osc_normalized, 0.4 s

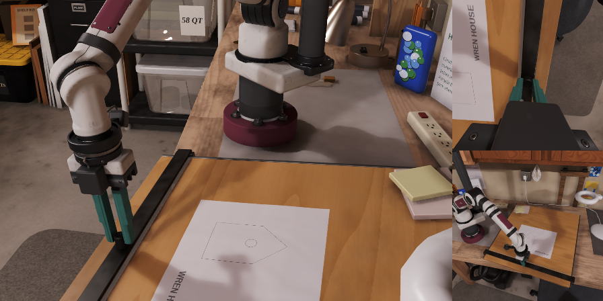R 456 198 62, -5 8 -100, 60 -79 -9, 18. Camera 665 722 534, -53 -67 -52, -79 62 0

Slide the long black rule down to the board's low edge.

[-0.298, 0.387, 0.046, 0.000, 0.000, 0.000, 1.00]
